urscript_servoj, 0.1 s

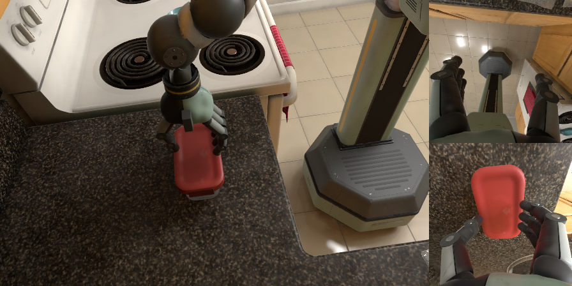R joints -22 136 -30 68 -46 59 1, 395 -739 101, 1 0 -100, 1 100 0, 66, tips 0 -42 145, 23 42 147, 0 41 147, -23 40 146. L joints 144 -2 -116 83 -70 56 -97, 482 -50 202, 0 0 -100, 0 -100 0, 126, tips 0 76 145, 23 -74 147, 0 -74 147, -23 -74 147. Torso joints 634. Camera 812 -702 615, -62 0 -78, 11 99 -9
servoj([-0.3789, 2.3740, -0.5181, 1.1927, -0.8035, 1.0282, 0.0181]) # right
rq_move(122) # right
set_thumb([0.000, -0.042, 0.145]) # right
set_index([0.023, 0.042, 0.147]) # right
set_middle([0.000, 0.041, 0.147]) # right
set_ring([-0.023, 0.040, 0.146]) # right
servoj([2.5087, -0.0390, -2.0187, 1.4521, -1.2239, 0.9852, -1.6936]) # left
rq_move(0) # left
set_thumb([0.000, 0.076, 0.145]) # left
set_index([0.023, -0.074, 0.147]) # left
set_middle([0.000, -0.074, 0.147]) # left
set_ring([-0.023, -0.074, 0.147]) # left
set_torso([0.634])

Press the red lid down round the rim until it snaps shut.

servoj([-0.2617, 2.3635, -0.5978, 1.2844, -0.8233, 0.9748, -0.0183]) # right
rq_move(123) # right
set_index([0.023, 0.041, 0.147]) # right
set_ring([-0.023, 0.041, 0.146]) # right
servoj([2.5066, -0.0432, -2.0219, 1.4469, -1.2230, 0.9863, -1.6959]) # left
